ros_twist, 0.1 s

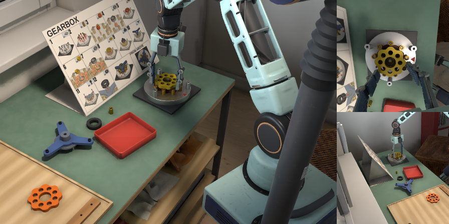R 566 -88 74, 0 1 -100, -84 -54 -1, 80. Base. Camera -346 660 903, 59 -50 -63, -62 -78 4

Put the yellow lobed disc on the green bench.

twist: {linear: {x: -0.006, y: 0.012, z: 0.064}, angular: {x: 0.00, y: 0.00, z: 0.00}}
gripper: {position: 0.070}
cmd_vel: {linear: {x: 0.000, y: 0.000}, angular: {z: 0.00}}
